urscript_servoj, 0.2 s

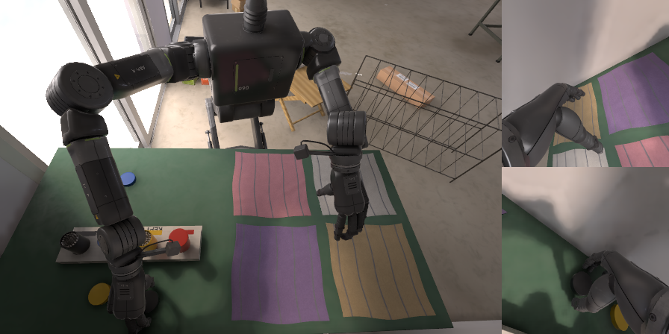R joints -56 138 26 75 94 -25 49, 639 -419 835, 0 0 -100, 97 -23 0, 65, tips 16 7 124, 23 86 126, 7 87 125, -10 41 66, -22 39 59. L joints 71 6 -35 94 22 -112 38, 576 59 986, -1 0 -100, -100 0 1, 96, tips 15 12 123, 21 -106 124, 4 -106 125, -13 -107 122, -28 -104 102. Torso joints 218. Base. Camera 739 -220 1529, -52 19 -83, 26 96 6
servoj([-0.9828, 2.4151, 0.4475, 1.3020, 1.6414, -0.4348, 0.8621]) # right
rq_move(83) # right
set_thumb([0.016, 0.007, 0.124]) # right
set_index([0.023, 0.086, 0.126]) # right
set_middle([0.007, 0.087, 0.125]) # right
set_ring([-0.010, 0.041, 0.066]) # right
set_little([-0.022, 0.039, 0.059]) # right
servoj([1.2410, 0.1079, -0.6064, 1.6326, 0.3805, -1.9624, 0.6714]) # left
rq_move(0) # left
set_thumb([0.015, 0.012, 0.123]) # left
set_index([0.021, -0.106, 0.124]) # left
set_middle([0.004, -0.106, 0.125]) # left
set_ring([-0.013, -0.107, 0.122]) # left
set_little([-0.028, -0.104, 0.102]) # left
set_torso([0.218])
set_base([0.000, 0.000, 0.0000])

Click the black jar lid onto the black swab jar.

servoj([-0.9831, 2.4157, 0.4471, 1.3025, 1.6409, -0.4346, 0.8634]) # right
rq_move(103) # right
set_thumb([0.015, 0.011, 0.124]) # right
set_index([0.023, 0.083, 0.126]) # right
set_middle([0.007, 0.082, 0.125]) # right
set_little([-0.021, 0.039, 0.059]) # right
